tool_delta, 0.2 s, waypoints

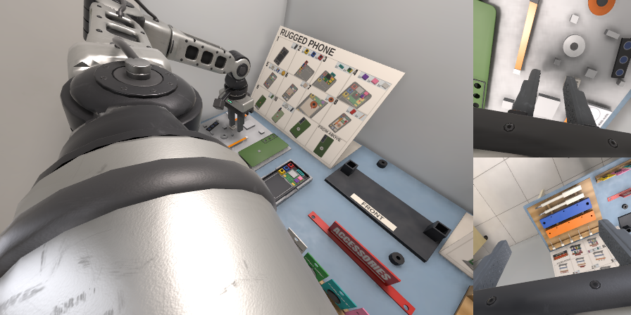R 333 -14 -256, 0 100 0, -40 0 92, 110. L -2 461 547, 0 100 0, -67 0 74, 30. Base. Head 66 49. Camera 508, 0 76 65, 100 0 0

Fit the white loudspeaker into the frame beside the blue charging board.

R500500500 L488527511499499498500 E499500
